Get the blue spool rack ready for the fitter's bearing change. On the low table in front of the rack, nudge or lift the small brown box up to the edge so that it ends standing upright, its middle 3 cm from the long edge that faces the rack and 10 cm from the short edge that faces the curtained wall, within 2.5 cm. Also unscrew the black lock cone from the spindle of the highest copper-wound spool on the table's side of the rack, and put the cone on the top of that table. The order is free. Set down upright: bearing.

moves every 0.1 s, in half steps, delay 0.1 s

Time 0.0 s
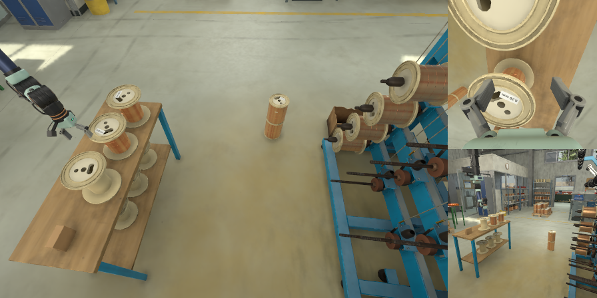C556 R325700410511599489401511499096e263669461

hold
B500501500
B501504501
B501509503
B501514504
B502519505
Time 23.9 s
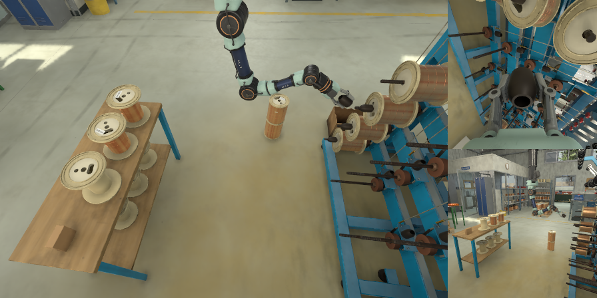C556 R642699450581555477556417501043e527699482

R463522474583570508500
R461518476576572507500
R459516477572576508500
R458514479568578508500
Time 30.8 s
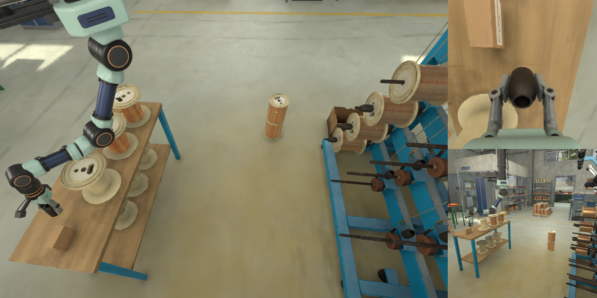C556 R301734334496598480400498507043e357683400

R494558503526508495500
R500550500520506497500
R502534498512502498500
R502518500
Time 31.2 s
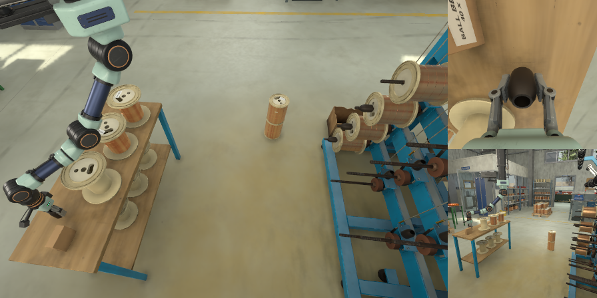C556 R298746335500600498401500513043e350673391

hold
hold
R500498498
hold
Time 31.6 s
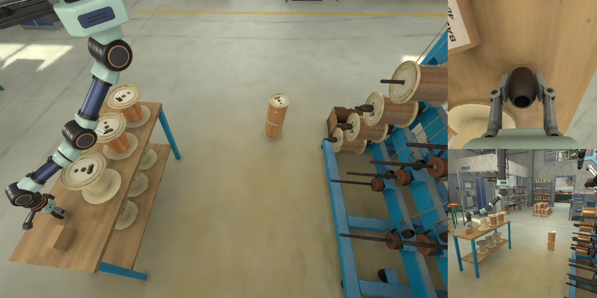C556 R299749335500600500401500513043e349671390

hold
R500502500
R500508498
R498510498
R498508498500502500526
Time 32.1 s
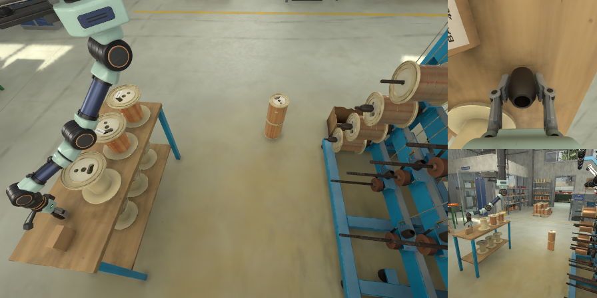C556 R299750335500600500401500513043e349671389

hold
R500504502
hold
hold
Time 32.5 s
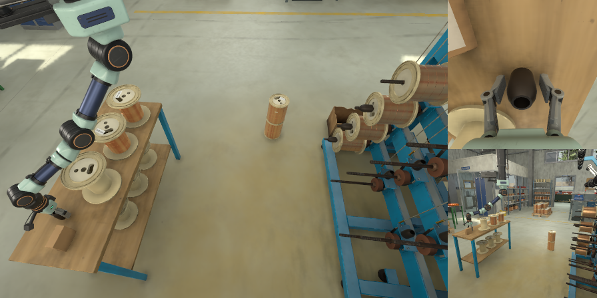C556 R298751335500600500401500513067e348669389

hold
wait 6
R500490500498500500500
R500476498494500501500
R500456498486500502500
